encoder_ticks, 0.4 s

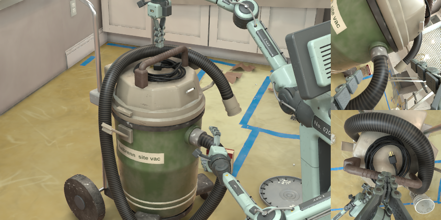R joints -5 126 -15 44 130 -103 19, 339 -740 829, 0 1 -100, -89 -45 0, 0. L joints 59 -14 -102 80 -12 5 -31, 264 -456 521, -25 -96 -12, -26 -6 96, 116. Torso joints 27. Camera 1032 970 1529, -34 -81 -47, -92 39 0
1991,3485,1879,2549,3525,876,2263,0,2722,1890,883,2962,1910,2104,1695,116,27

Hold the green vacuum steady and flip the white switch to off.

1917,3477,1912,2469,3536,869,2244,0,2628,1846,896,2901,1896,2061,1676,116,27
